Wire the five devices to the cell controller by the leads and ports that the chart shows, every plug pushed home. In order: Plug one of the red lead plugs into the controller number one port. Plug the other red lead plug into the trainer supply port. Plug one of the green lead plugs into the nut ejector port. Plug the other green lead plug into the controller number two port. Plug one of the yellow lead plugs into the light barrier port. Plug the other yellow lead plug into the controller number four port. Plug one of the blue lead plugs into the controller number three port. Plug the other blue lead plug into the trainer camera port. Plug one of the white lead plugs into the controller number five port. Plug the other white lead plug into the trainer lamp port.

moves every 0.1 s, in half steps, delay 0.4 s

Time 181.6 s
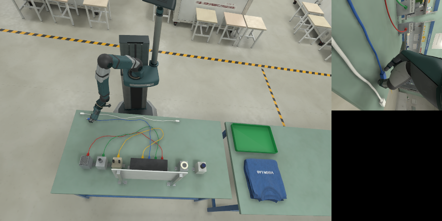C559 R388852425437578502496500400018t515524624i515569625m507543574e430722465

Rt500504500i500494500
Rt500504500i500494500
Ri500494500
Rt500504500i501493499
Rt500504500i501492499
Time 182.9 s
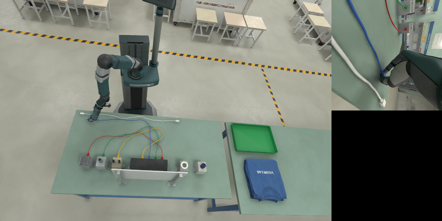C559 R388852425437578502496500400003t515533624i516558625m507544573e430722465

R499458496m500500497
R498434488500498500500t504526489i505473487m500500497
R500428479t503518494i504480492m500500497
R498430469500496500500t502513496i502485494m500500497
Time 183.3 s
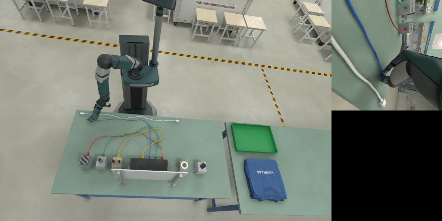C559 R388852425437578502496500400001t515534623i516557625m507544569e430723465

R498432461500494500500i500484494m500500497
R500436460500494500500t505514496
R501442464500496500500
R500458473500496500500i501485494m500501499
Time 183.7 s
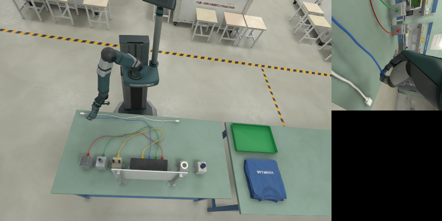C559 R388838422437578501498500400001t514534623i522557626m507544566e436713471

R500482487
hold
R499500498
hold
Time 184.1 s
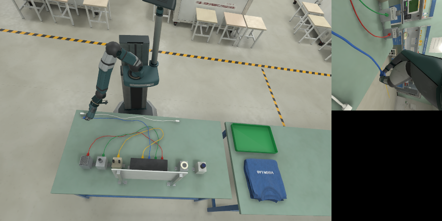C559 R387824413437578499502500400003t515533624i517557625m507544563e444705477

hold
hold
B504500498
B514500495
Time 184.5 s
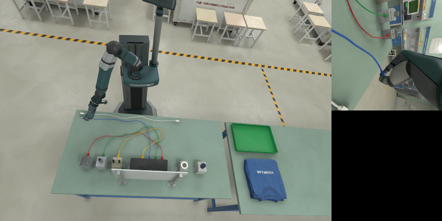C559 R387824412437578499502500400004t516532624i516557625m507545563e445705477

B528500489
R501502496 B541499483
B551499479
B556499479
B557499479
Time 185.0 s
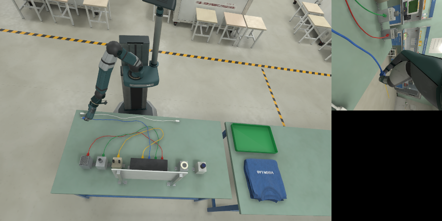C559 R387824409437578499502500400004t516532624i516557625m507545563e445705471

B555499479
B548499482
B538499486
Rt501516494i502486494 B525499492
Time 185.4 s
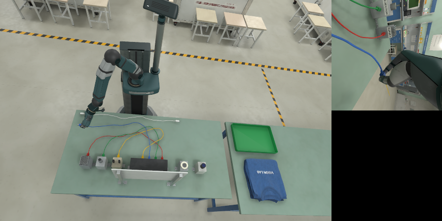C559 R383824394437578502496500400004t516532624i516557625m507545563e444705455

B510500497
hold
hold
hold
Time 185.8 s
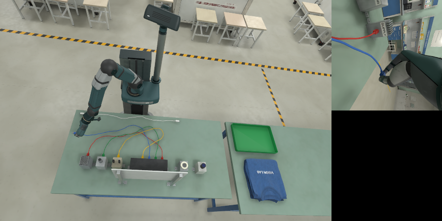C559 R378824378437578506491500400004t516532624i516557625m507545563e443705436

hold
hold
hold
hold
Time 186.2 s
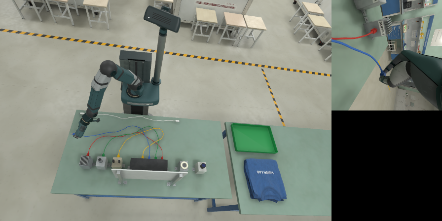C559 R377824377437578506490500401003t516533624i516557625m507545563e442705434

hold
hold
R534500498500494500500
R572500493497488499500
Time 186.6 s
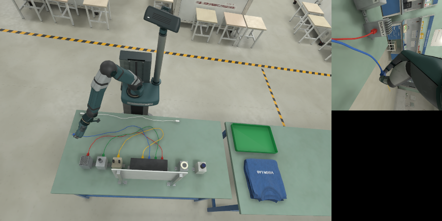C559 R378824377437578506490500400003t516533624i516557625m507545563e442705434

R602500493497484499500
R617500492499480498500t502517495i503483494
R624500487499476498500t502520493i504480491
R625500480499474498500t502523491i504477489
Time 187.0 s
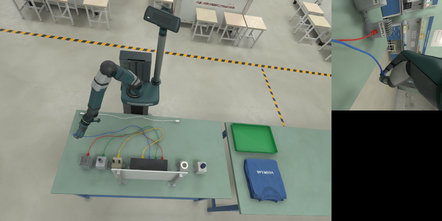C559 R380824376437578505492500400003t516533624i516557625m507545563e444704434

R621502462498472496500t503527489i505473487
R615502445499470498500t504530487i503471485
R616502442499468498500t507533484i505468482
R621502447499468498500
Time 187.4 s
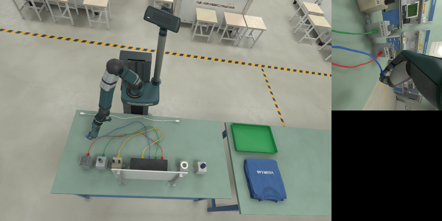C559 R408824374438578493509499400003t515533624i518557625m507545563e456700435

R624500454499468498500
R627500461499468498500
R631502468499468498500
R632502477499466498500
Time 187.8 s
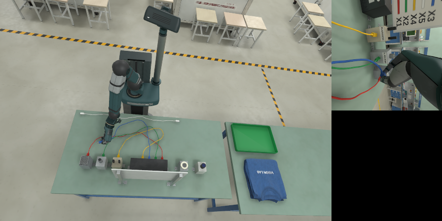C559 R432824363441578479531498405002t513534624i516557625m507545563e464699431

R634500485499466498500
R633500492499468498500
R632502501501468497500
R634502509502466499500
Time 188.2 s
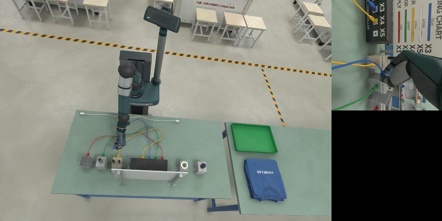C559 R455824356447578467550498413002t514534623i516557625m507545563e471699429

R634500518499466498500
R633500527499468498500
R630502535501468497500
R627502541501468497500
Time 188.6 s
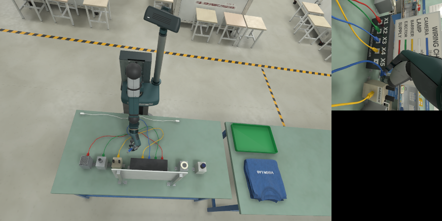C559 R483824354457579456569498428002t514534623i516557625m507545563e480699429

R624502549499466498500t508533485i507469483
R624500553500466500500
R625500546502468499500
R625500533501472497500
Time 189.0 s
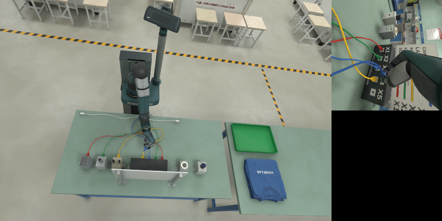C559 R513825360470579446586497449002t514534623i516557625m507545563e492700431

R627502518501474497500
R631502508501476497500
R633500503501478497500
R632500501502480499500
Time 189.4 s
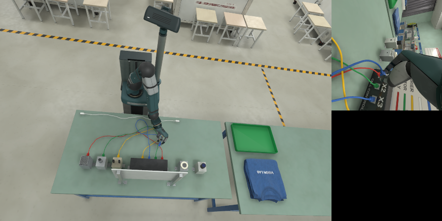C559 R536825369482579441595498469002t516534624i516557625m507545563e499700434

R632500501500480500500
R632500501499482498500
R632500501501484497500
R632504499501486497500
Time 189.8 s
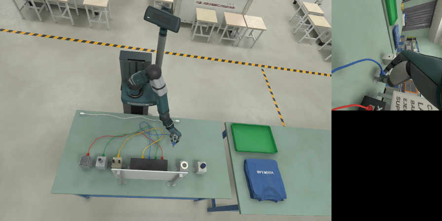C559 R566825370494579439599497487002t517534624i516557625m507545563e512706433

R621520486501490497500
R607538469499494498500t504533484
R579548451
R548550443498502501500
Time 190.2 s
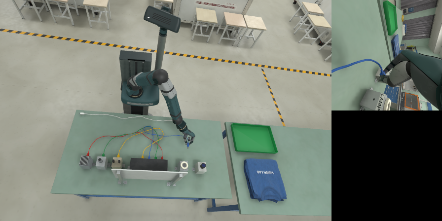C559 R591825370501579439600497499002t517534624i516557625m507545563e521711432

R523536450
R508520461498502501500
R502508475
R500504485t502527488i505474487
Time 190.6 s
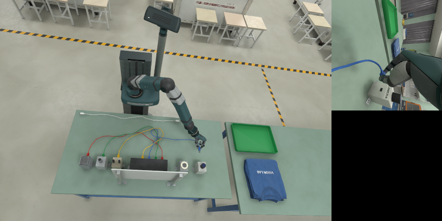C559 R613832363504579439600497504002t517534624i516557625m507545563e533726427

Rt501520493i503481492m500501499
R498500496500500500500t501515495i503486495
hold
hold
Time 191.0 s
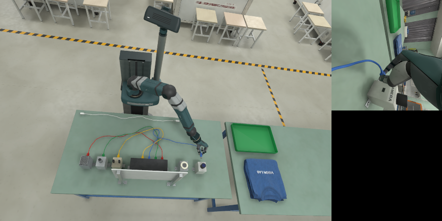C559 R616838354502579438600498502002t517534624i516557625m507545563e536734422

hold
hold
hold
R493506490500502500500
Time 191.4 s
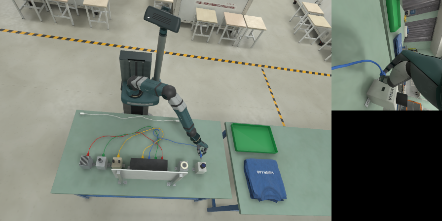C559 R616838353502579438600499502004t516533624i517558626m507546562e536734422

R488510479497504499500t502515495i501485494m500499501
R488508479
R492506482
R495504485500502500500
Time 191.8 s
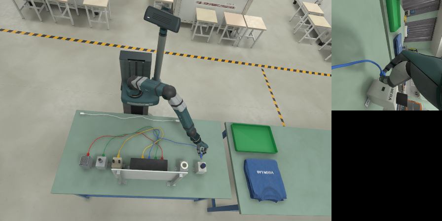C559 R616838353502578438600499502003t516533624i518558626m507546562e536734422

R498502486500502500500
R499500487
R499498487498500501500
R498498492
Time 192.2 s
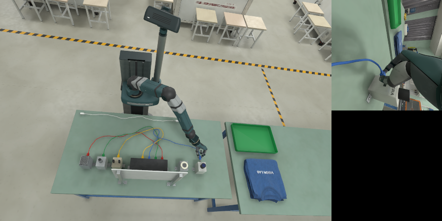C559 R614840349501578437600498500003t516533624i517558625m507545562e535736419

R496500495
R495500498501500502500
hold
R498498496
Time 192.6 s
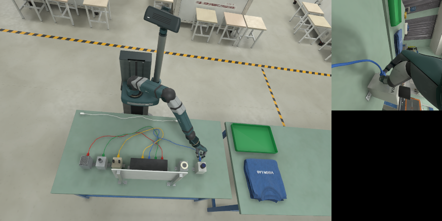C559 R614840346500577437600499499003t516533624i517558625m507545562e535738418

R500500496
R501500497
R501500497t503518493i502481492
Rt503522492i503478490
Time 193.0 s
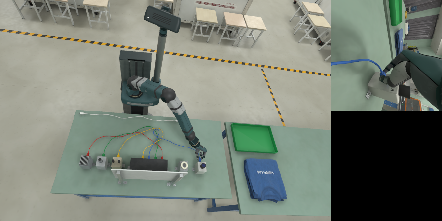C559 R613840345500578437600500499003t515533624i517558625m507545562e535738418

Rt504525490i505475488
Rt504528488i506472486
Ri504474487
R500500496t504530487i505471485
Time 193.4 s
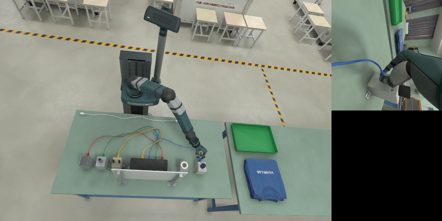C559 R613840345500578437600500499003t516533624i516557625m507545562e535738418

R498498490t505533484i507469482
R496498486500502500500
R496498482
R494500483499500503500
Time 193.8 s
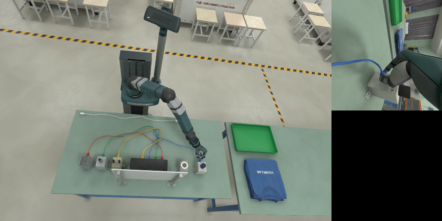C559 R614840345500578437600500499002t516534624i516557625m507545563e535738418

R493500481
R493502479498502501500
R494502477t502532485
R496502477
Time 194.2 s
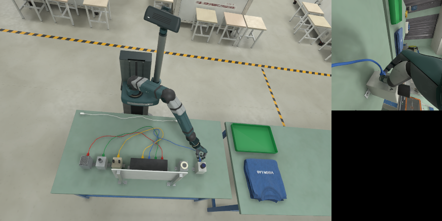C559 R613840343499577437600500498002t517534624i516557625m507545563e535739417

hold
hold
hold
hold
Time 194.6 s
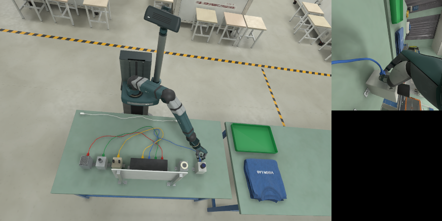C559 R613840342498577436600501499002t518535623i516558625m507545563e535739417

R495500489t500517494i503483493
R497500495500500500500t500499500i500499500
R499500498t500498500i500502500
R499500498t500496500i500504500
R500500500t499491500i500508500m500500502
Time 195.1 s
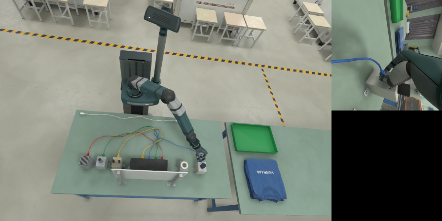C559 R613840342498577436600501499002t518534623i516557625m507545563e535740416

R501496506500500500500t497491501i499510500m500497504
R501478517500498500500t497494500i499507500m500500505
R501458526500496500500t498498500m499500506
R501450530t499500500m499500506
